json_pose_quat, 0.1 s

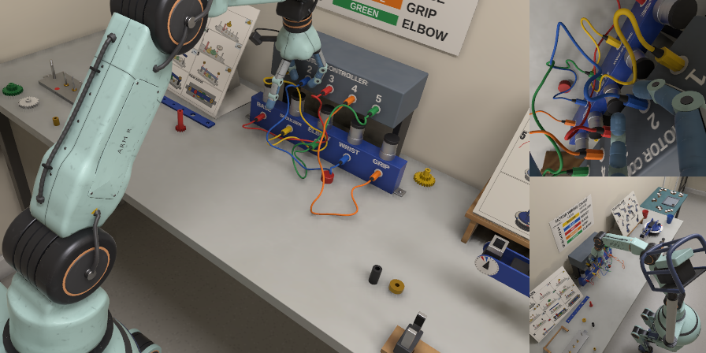R 598 23 196, 26 0 -97, 97 1 26, 91, tips 0 -107 131, 23 13 147, -23 14 147. Base. Camera -253 -500 729, 63 44 -64, 62 -78 8
{"arm": {"position": [0.598, 0.023, 0.196], "rotation": [0.092, 0.698, 0.704, 0.093], "gripper": 0.091, "thumb": [0.000, -0.107, 0.131], "index": [0.023, 0.013, 0.147], "middle": [-0.023, 0.014, 0.147]}, "base": [0.000, 0.000, 0.000]}

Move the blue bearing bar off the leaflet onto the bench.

{"arm": {"position": [0.589, 0.024, 0.223], "rotation": [0.095, 0.698, 0.704, 0.088], "gripper": 0.095, "thumb": [0.000, -0.112, 0.127]}}
